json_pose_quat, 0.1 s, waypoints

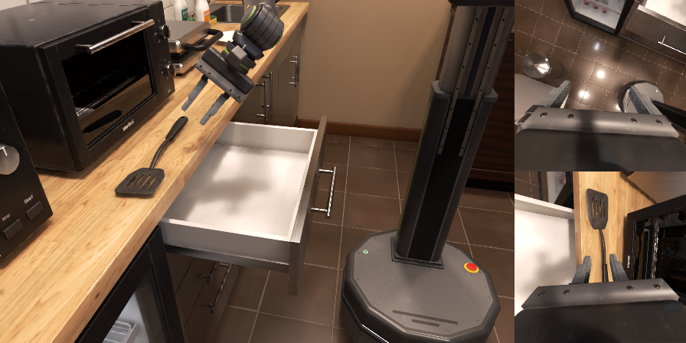R 383 -616 248, 33 -59 -73, 8 -76 65, 34. L 595 -37 307, 11 -37 -92, -96 -29 1, 110. Camera 1041 -317 565, -81 -21 -55, -24 97 -2
{"right": {"position": [0.383, -0.616, 0.248], "rotation": [0.335, 0.926, 0.096, 0.143], "gripper": 0.034}, "left": {"position": [0.595, -0.037, 0.307], "rotation": [0.120, 0.788, -0.583, 0.157], "gripper": 0.110}}

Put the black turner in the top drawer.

{"right": {"position": [0.389, -0.655, 0.212], "rotation": [0.414, 0.884, 0.121, 0.179], "gripper": 0.017}, "left": {"rotation": [0.120, 0.788, -0.583, 0.158]}}
